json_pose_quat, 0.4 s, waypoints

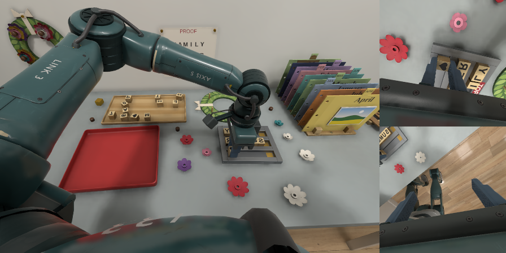R 318 -269 1135, 0 0 -100, 0 -100 0, 110. L 430 18 836, 0 1 -100, 93 36 0, 23. Base. Head 21 46. Camera 105 29 1238, 65 25 -71, 36 -93 0
{"right": {"position": [0.318, -0.269, 1.135], "rotation": [0.000, -1.000, 0.000, 0.000], "gripper": 0.110}, "left": {"position": [0.430, 0.018, 0.836], "rotation": [0.001, -0.567, -0.824, -0.004], "gripper": 0.023}, "base": [0.000, 0.000, 0.000], "head": [0.368, 0.796]}

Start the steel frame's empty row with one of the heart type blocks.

{"left": {"position": [0.428, 0.022, 0.829], "rotation": [0.001, -0.567, -0.824, -0.003], "gripper": 0.038}, "head": [0.365, 0.795]}
